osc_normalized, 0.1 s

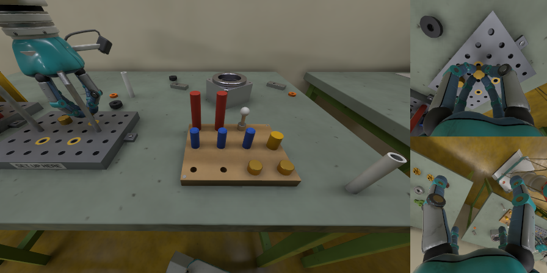R 312 -440 1196, 0 -1 -100, 0 100 -1, 126, tips 0 -73 123, 72 0 123, 0 72 123, -72 0 123. L 327 355 880, 1 0 -100, 30 -95 1, 17, tips 0 16 122, 15 0 123, 0 -15 123, -15 0 123. Base. Camera 157 26 1030, 71 23 -66, 31 -95 0

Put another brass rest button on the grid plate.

[0.000, 0.000, 0.000, 0.000, 0.000, 0.000, -1.00, 0.000, 0.000, 0.000, 0.000, 0.000, 0.000, 0.000, 0.000, 0.000, 0.000, 0.000, 0.000, 0.001, 0.004, -0.018, 0.000, 0.000, 0.000, 0.97, 0.000, 0.000, 0.000, 0.000, 0.000, 0.000, 0.000, 0.000, 0.000, 0.000, 0.000, 0.000, 0.000, 0.000, 0.000]
